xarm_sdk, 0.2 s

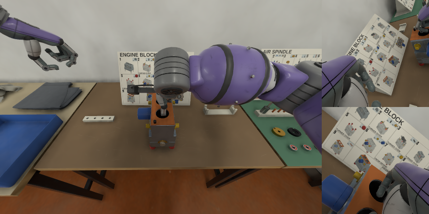R 475 -8 970, -1 -2 -100, 100 1 -1, 16, tips 17 25 107, 17 69 108, 6 43 74, -10 40 66. L 526 323 1102, -1 0 -100, -71 70 0, 10, tips 18 -29 106, 18 -65 108, 7 -44 74, -10 -40 66. Base. Head 0 45. Camera 182 0 1265, 71 0 -71, 0 -100 0
right.set_servo_cartesian([474.6, -7.8, 970.4, -179.6, 1.3, 90.8])
right.set_gripper_position(143)
right.move_thumb(16.7, 24.9, 106.6)
right.move_index(17.0, 68.8, 107.8)
right.move_middle(6.3, 43.2, 73.9)
right.move_ring(-9.9, 40.1, 66.0)
left.set_servo_cartesian([526.1, 323.1, 1101.8, 179.7, -0.3, -134.7])
left.set_gripper_position(86)
left.move_thumb(17.5, -29.5, 105.9)
left.move_index(17.9, -64.7, 107.9)
left.move_middle(6.7, -43.8, 73.9)
left.move_ring(-9.8, -39.9, 65.7)
base.move(0.0, 0.0, 0.0)
head.move(0.0, 45.0)

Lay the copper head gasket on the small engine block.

right.set_servo_cartesian([474.6, -7.8, 978.4, -179.6, 1.3, 90.8])
right.set_gripper_position(146)
right.move_index(16.8, 68.9, 107.8)
right.move_middle(6.3, 43.3, 73.4)
right.move_ring(-9.9, 40.0, 65.4)
left.set_gripper_position(83)
left.move_thumb(17.5, -29.5, 105.4)
left.move_middle(6.7, -43.8, 74.0)
left.move_ring(-9.8, -39.9, 65.8)
base.move(0.2, 0.0, 0.0)
head.move(0.0, 44.9)
